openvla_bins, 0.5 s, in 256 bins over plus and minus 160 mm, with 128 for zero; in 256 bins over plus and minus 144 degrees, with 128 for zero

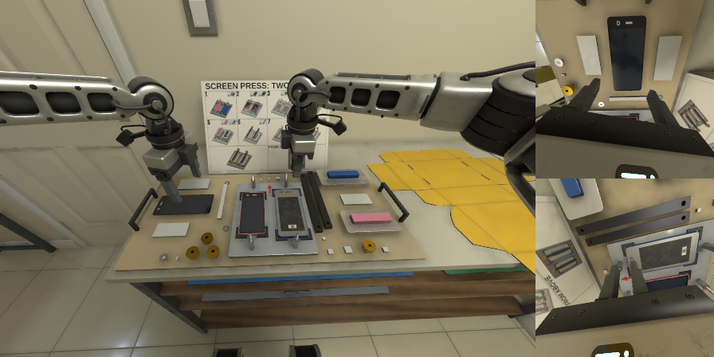R 77 -24 494, 0 74 67, 4 67 -74, 20. L -204 15 452, 1 75 66, 22 -65 73, 82. Base. Camera 1230, 0 -75 -66

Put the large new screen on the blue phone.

102 157 141 128 128 128 47 105 153 155 128 120 121 191 128 128 128
